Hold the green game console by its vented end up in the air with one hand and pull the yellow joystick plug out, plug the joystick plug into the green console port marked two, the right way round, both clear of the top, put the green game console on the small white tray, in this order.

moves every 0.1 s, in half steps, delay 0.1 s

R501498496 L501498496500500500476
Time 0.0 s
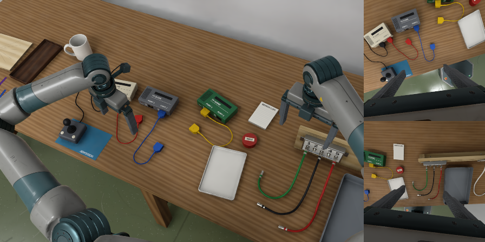C557 R569750394500600500578500437128e591694313 L426768426500600500578500437128e348715395

L506500502500496500500
L518504509500490500500
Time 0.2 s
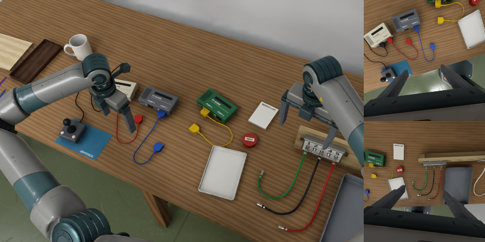C557 R569750394500600500578500437128e591694313 L426768426500600500578500437104e348715395

L538514527500478500500
L565522544500464500500
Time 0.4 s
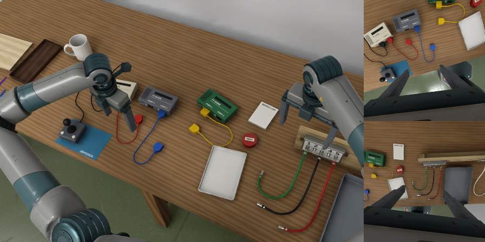C557 R569750394500600500578500437128e591694313 L427768427500600500580500440104e349715395

L589534563500450500500
L608542577502438501500e610438569
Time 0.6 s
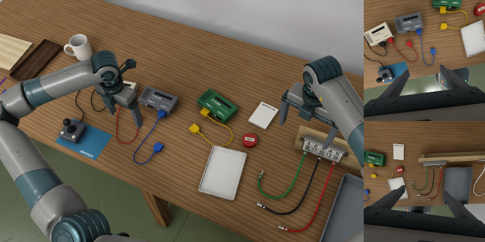C557 R569750394500600500578500437128e591694313 L433771431500600499586500449104e353712398

L622546587502432501500e630442572
L627548590502428499500e644454572
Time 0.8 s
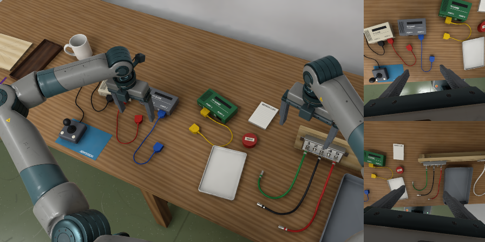C557 R569750394500600500578500437128e591694313 L442774438499600499594500465104e361707404

L629548591502426499500e650466565
L629548591502426499500
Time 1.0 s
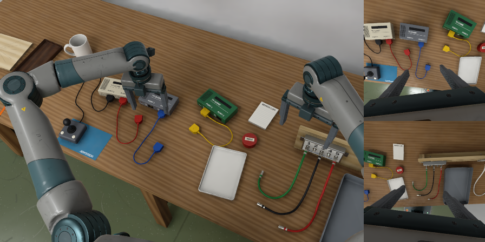C557 R569750394500600500578500437128e591694313 L452779446499600499599501485104e373702410

L629550591504426499500
L628550593504428499500
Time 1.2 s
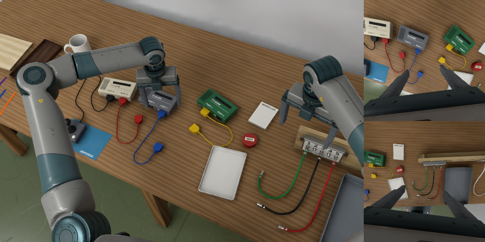C557 R569750394500600500578500437128e591694313 L463783454499600498600501506104e385700415

L630550593504428499500e671520536
R499498498 L630548593504428499500e677534527
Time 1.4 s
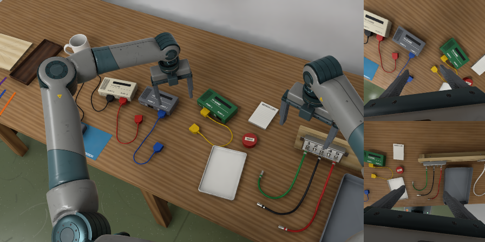C557 R569750394500600500578500437128e591694313 L473787461499600499596502527104e398700419

L624550587504430499500e676544516
L612556578504436499500e668562508
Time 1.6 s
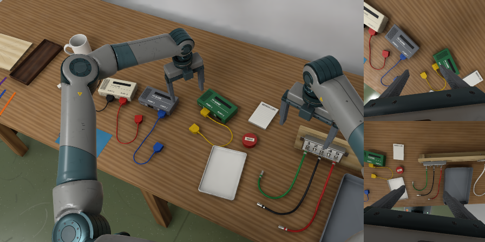C557 R569750394500600500578500437128e591694313 L484792469499600499589502546104e413702422

R499498496 L589560561503448497500e645566502
L565562544503462497500e613570497
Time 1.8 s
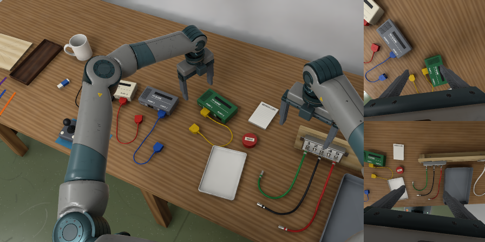C557 R569750394500600500578500437128e591694313 L493796476499600499579502561104e427706423

L538552527502478499500e574558493
L518540511504488499500e544540497
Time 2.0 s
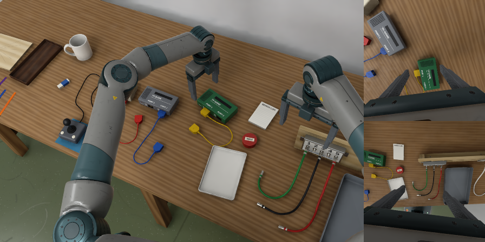C557 R569750394500600500578500437128e591694313 L498802480499600498572501569104e437712423

L505524503
hold
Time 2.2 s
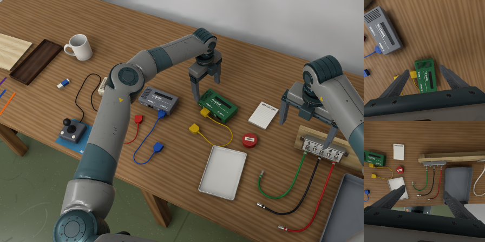C557 R569750394500600500578500437128e591694313 L500805481499600499570501572104e441715423

hold
hold
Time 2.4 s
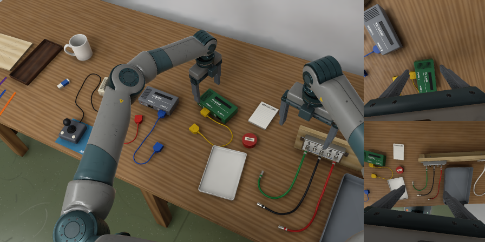C557 R569750394500600500578500437128e591694313 L500807481500600500570500572104e441716422

L499498496
hold
L499500496
L501506496
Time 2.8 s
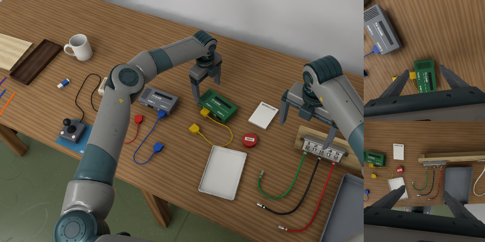C557 R569750394500600500578500437128e591694313 L500807481500600500570500572104e441716423

L501518496
L501536496500502500500
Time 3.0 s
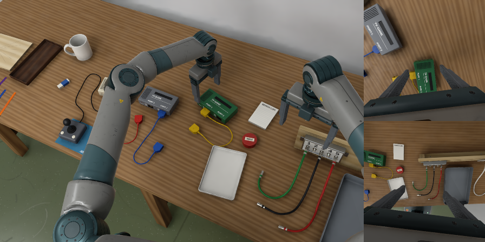C557 R569750394500600500578500437128e591694313 L500807481500600500570500572104e441716423

L499552496
L500562494
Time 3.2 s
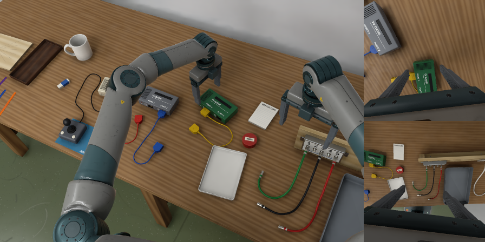C557 R569750394500600500578500437128e591694313 L500811481500600500570500571104e442718423

L500562494
L499548496
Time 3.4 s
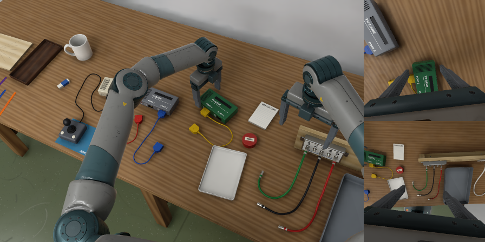C557 R569750394500600500578500437128e591694313 L500816481500600500570501571104e442721422

L499532498
L499516496
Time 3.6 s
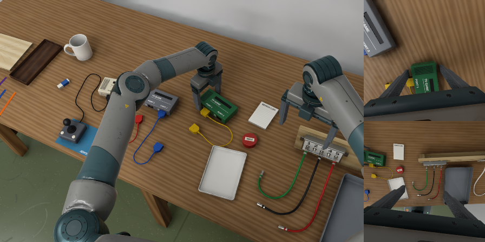C557 R569750394500600500578500437128e591694313 L500821481500600500570500571104e443725422

hold
hold
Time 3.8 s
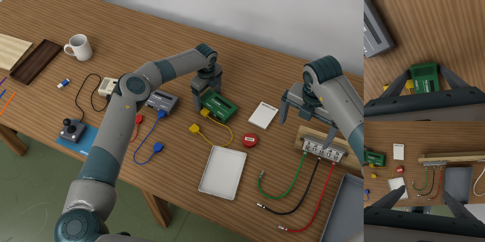C557 R569750394500600500578500437128e591694313 L500822481500600500570500571104e444726422

hold
L499498498
R501498496500500500460 L499498498500500500460
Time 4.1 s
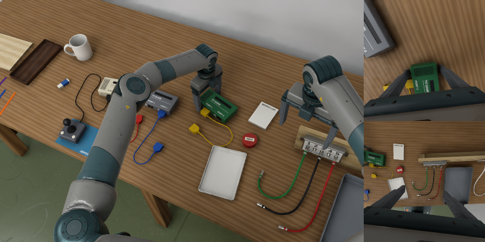C557 R569750394500600500578500437128e591694313 L500822481500600500570500571104e444726422

R501498496500500500460 L499498498500500500460
R501498496500500500460 L499496496500500500460
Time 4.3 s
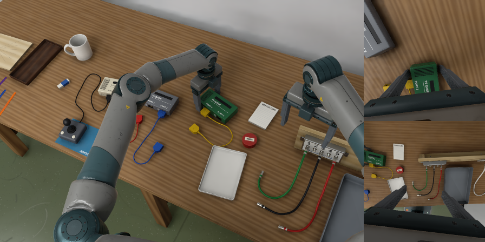C557 R569750394500600500578500437104e591694313 L500822481500600500570500571086e444726422

R499498498500500500460 L499496496500500500460
R499498498500500500460 L499496496500500500490
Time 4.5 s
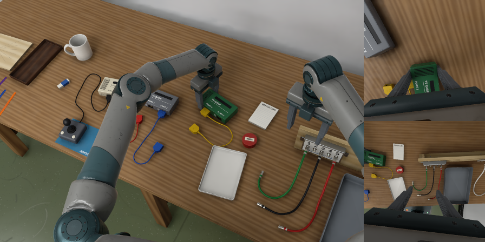C557 R569750394500600499578500437064e591694313 L500822481500600500570500571077e444726422

R499498496502500501486 L499496496500500500490
L499496496500500500490
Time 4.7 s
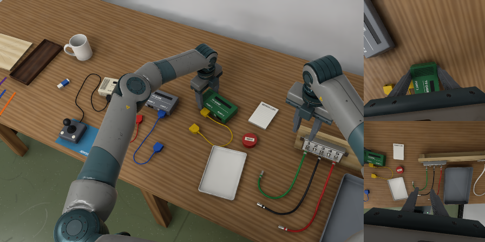C557 R569750394500600499578500437036e591694313 L500822481500600500570500571077e444726422

R501498496
R501498496500500500500
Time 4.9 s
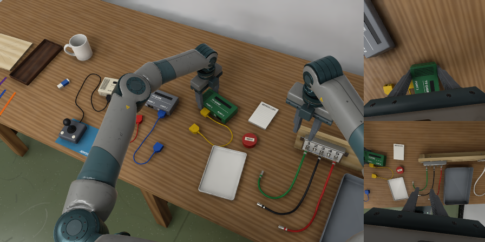C557 R569750394500600500578500437036e591694312 L500822481500600500570500571077e444726422

R497500497 L501494496
R495500497500502500500 L499488496
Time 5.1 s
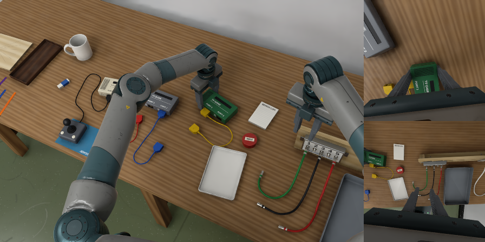C557 R569750394500600500578500437036e591694312 L500822481500600500570500571077e444726422

R478504498506506502500 L498474491
R457508499513512506500 L494458484498498499500
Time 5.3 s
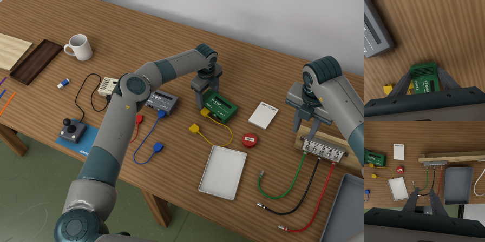C557 R568750394500600500577500437036e591694313 L500822481500600500570500571077e444726422

R421514500520518510500 L486442469493492502500e485462502
R390520501529526514500 L476432452488486505500e479452503
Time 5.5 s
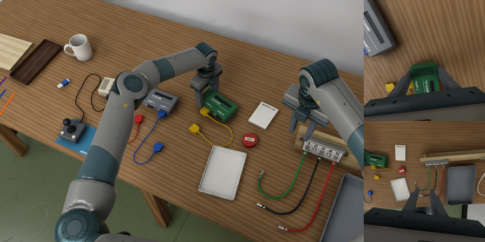C557 R565751395499600504575504434036e592695312 L499819480500600500570501572077e442724423

R364526505535532518500 L464432432479478507500
R350530505540538521500 L453442413472470511500
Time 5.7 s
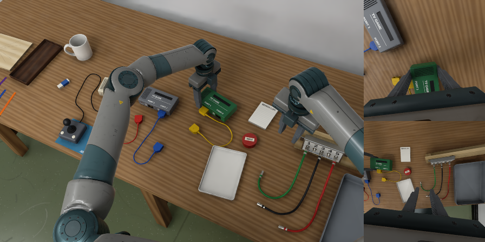C557 R555753395496599512570512429036e594695310 L498813476498600496567504574077e439720423

R343532507539538525500 L447452399463462513500
R339530506540538529500 L442456391461458514500e460484504
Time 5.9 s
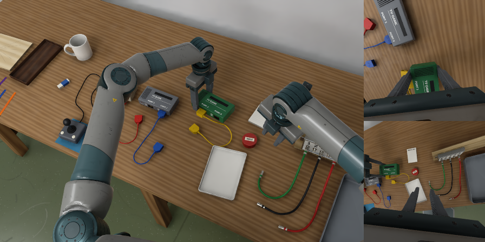C557 R543756396493597524561523424036e595697309 L494809469496599488560512579077e435716423

R339530506539536531500 L441458387459458514500e455488505
R337528504538536535500 L441458387458458516500
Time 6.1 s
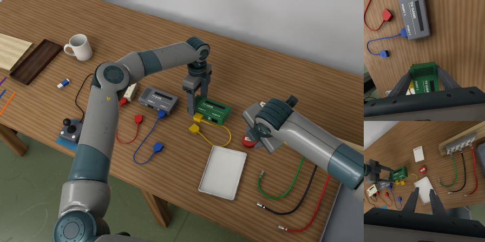C557 R530758397489593536550536421036e595699310 L489806460494597477549523584077e431714424

R337528504538534537500 L444458385458456516500e437510502
R339528504537532539500 L446458386458456516500
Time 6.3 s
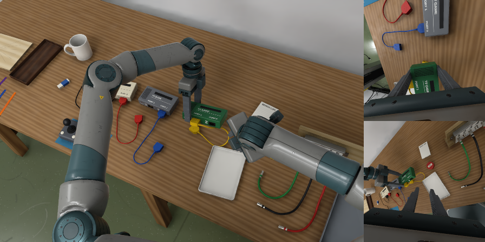C557 R517761397485587547538549421036e594702312 L484803451494594465538534586077e426712424

R345528506536530537500 L445458388459456514500
R357528509532526536500 L445456390459458514500
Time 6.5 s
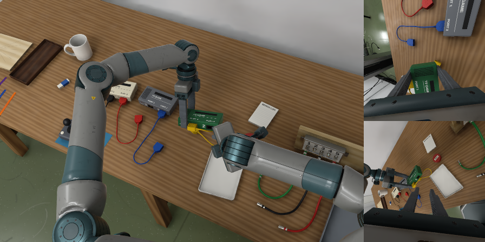C557 R504764398481580557525560424036e591707317 L480800442495589455525545586077e419713424

R379530517527522530500 L451458398463460513500
R408534527518516524500 L458462410468466512500
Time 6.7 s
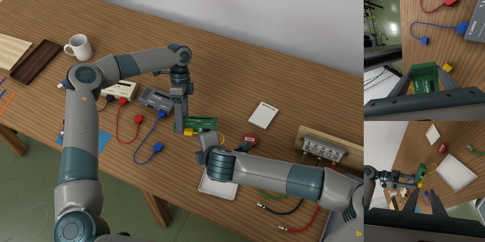C557 R492766399478572566513569428036e586714322 L475796433497583445513555582077e412713423

R439536533513510514500 L471470432475474510500
R465536536 L481480456482484505500
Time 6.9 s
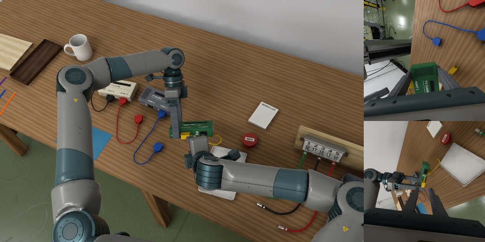C557 R484769402477567570505573432036e581722327 L471794426500578438503562578077e405713423

R481532532 L490488475489492503500
R491524525
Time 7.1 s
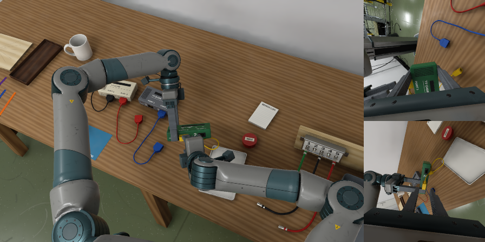C557 R481773406477566572503574433036e577729330 L470792423502575433498567575077e401714422

R494514513 L500494494498498499500
L501496496
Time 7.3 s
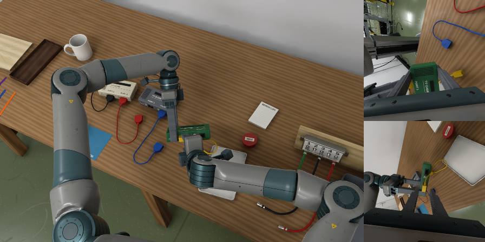C557 R480775407477566572503574433036e576730330 L470792422502574433497567574077e401714422

Le508498502
hold
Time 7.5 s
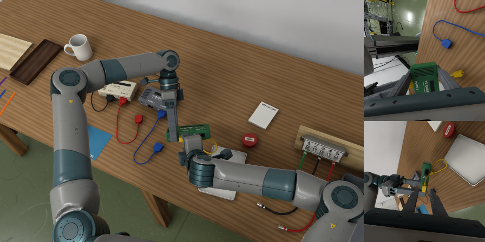C557 R480775408477566572503574433036e575730331 L470792422502574433497567574077e401714422

hold
hold
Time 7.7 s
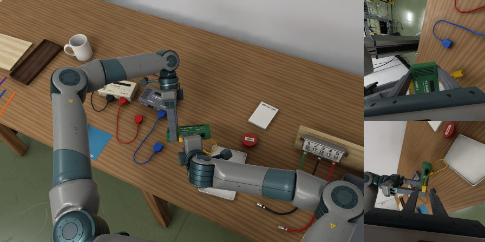C557 R480775408477566572503574433036e575730331 L470792422503574433497567574077e401714422

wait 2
R501494496 L499494496
R502494494 L500494494
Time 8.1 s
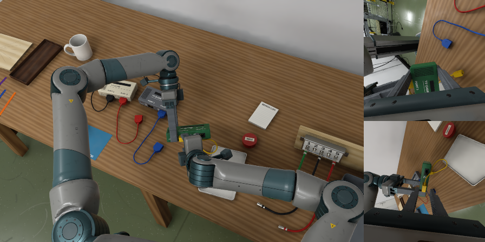C557 R480775408477566572503574433036e575730331 L470792422503574433497567574077e401714422

hold
hold
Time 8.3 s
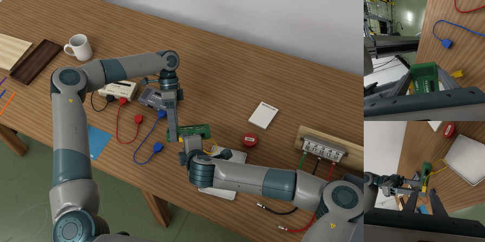C557 R480775408477566572503574433036e576730331 L470792422503574433497567574077e401713422

hold
R498502501
R497506505
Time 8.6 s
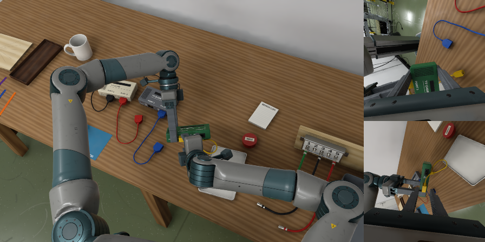C557 R480775407477566572503574433036e576730331 L470792422503574433497567574077e401713422

R494514515
R494522523
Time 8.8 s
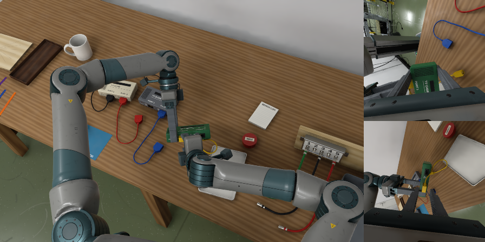C557 R480775408477566572503574433036e575730331 L470792422503574433497567574077e401713422

R492526531
R492528531
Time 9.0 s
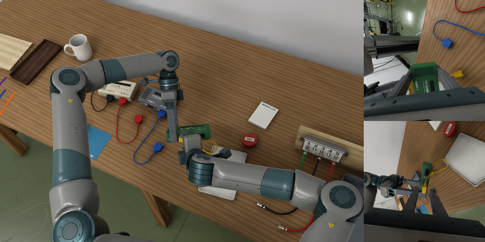C557 R479777410477566572503574433036e574731331 L470792422503574433497567574077e401713422

R491522525499500502500
R493516517
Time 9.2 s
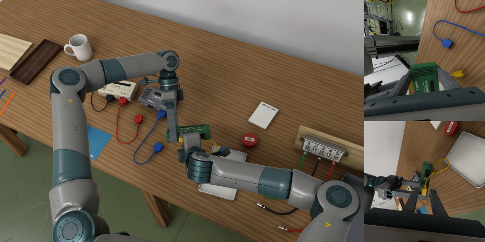C557 R479779413477566572503574433036e573733332 L470792422503574433497567574077e401713422

hold
R499502502
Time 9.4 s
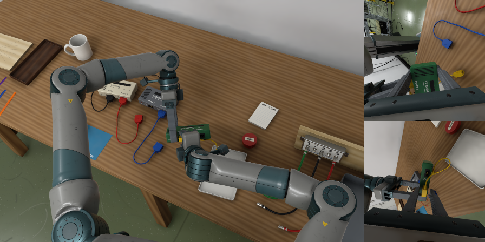C557 R478782415476566571502574433036e571735333 L470792422503574433497567574077e401713422

hold
hold
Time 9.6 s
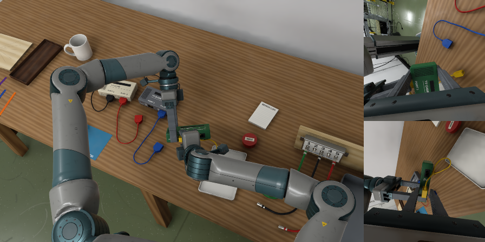C557 R478782415476566571502574433036e571735333 L470792422503574433497567574077e401713422

R501498496500500500464
hold
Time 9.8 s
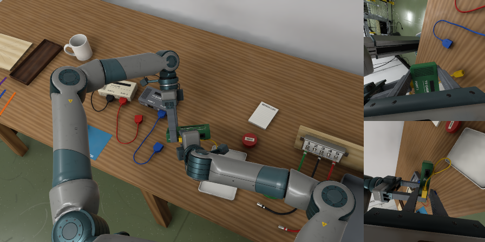C557 R478782415476566571502574433036e571735333 L470792422503574433497567574077e401713422

hold
hold
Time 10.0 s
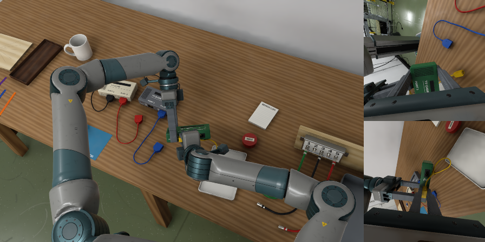C557 R478782415476566571502574433014e571735333 L470792422502574433497567574077e401713422

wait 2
R499496496 L501496498
hold
R500494494 L500498500502500501500
R500492492 L499500502502498501500
R501492490 L501502504
R499488487
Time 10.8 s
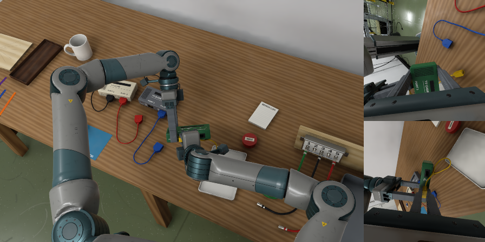C557 R478782415477566571502574433014e571735333 L470792422502574433497567574077e401713422

R500486485 L500504506503496503500
R498484483 L498504508
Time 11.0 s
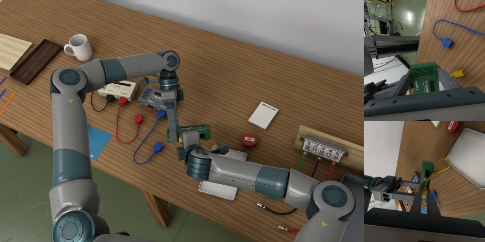C557 R478782415477566571502574433014e571735333 L470792422502574433498568574077e401714422

R499484481 L498504508
R498484483
